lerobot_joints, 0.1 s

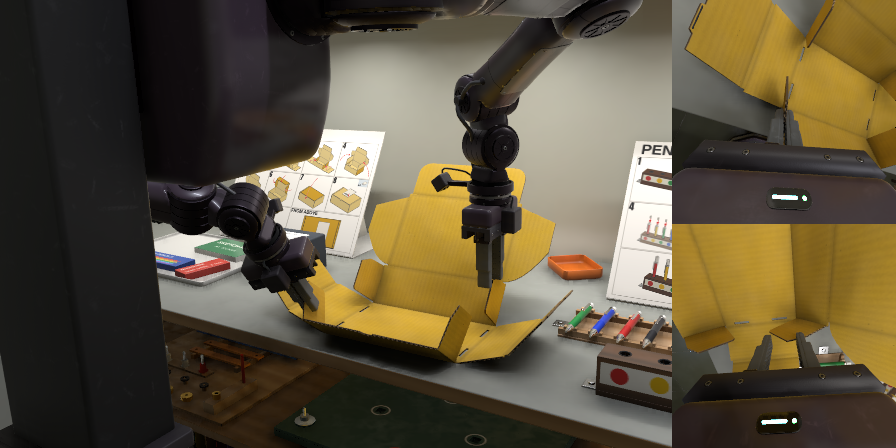R joints 89 20 -118 75 -62 5 56, 538 -123 899, 2 0 -100, 100 0 2, 34. L joints -1 49 -52 121 -2 -57 89, 385 124 860, 53 -13 -84, 24 -92 29, 2. Torso joints 829. Base. Camera -454 -544 1264, 79 57 -25, 58 -82 -5
{"right_j1.pos": 88.7, "right_j2.pos": 20.0, "right_j3.pos": -117.9, "right_j4.pos": 74.5, "right_j5.pos": -61.8, "right_j6.pos": 5.2, "right_j7.pos": 56.4, "right_grip.pos": 31, "left_j1.pos": -0.9, "left_j2.pos": 49.0, "left_j3.pos": -51.8, "left_j4.pos": 120.7, "left_j5.pos": -1.8, "left_j6.pos": -57.3, "left_j7.pos": 88.6, "left_grip.pos": 2, "t1.pos": 828.7, "forward.pos": 0.0, "left.pos": 0.0, "turn_left.pos": 0.0}

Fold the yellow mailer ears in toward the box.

{"right_j1.pos": 88.2, "right_j2.pos": 19.6, "right_j3.pos": -118.2, "right_j4.pos": 73.8, "right_j5.pos": -61.7, "right_j6.pos": 5.8, "right_j7.pos": 56.0, "right_grip.pos": 31, "left_j1.pos": -3.8, "left_j2.pos": 40.2, "left_j3.pos": -35.6, "left_j4.pos": 118.1, "left_j5.pos": -31.4, "left_j6.pos": -61.0, "left_j7.pos": 102.1, "left_grip.pos": 0, "t1.pos": 828.2, "forward.pos": 0.2, "left.pos": 0.2, "turn_left.pos": 0.0}
